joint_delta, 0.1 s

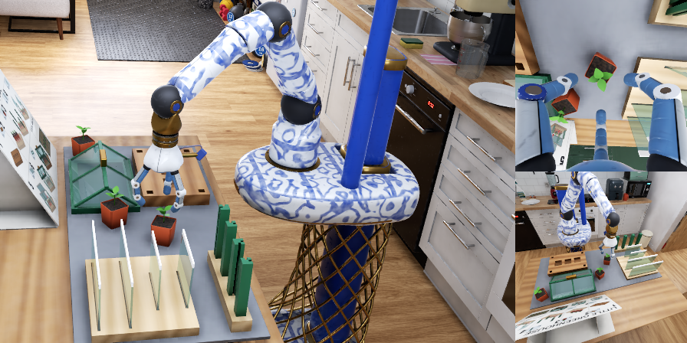R joints -43 31 -14 94 9 55 -40, 472 265 1001, 0 0 -100, 42 91 1, 76, tips 0 -46 146, 40 23 146, -40 23 146. Torso joints 576. Base. Camera 702 1729 1873, -27 -85 -46, -96 24 12

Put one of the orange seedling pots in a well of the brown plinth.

R493491501515498501511501t500500500i500500500m500500500 B500500500
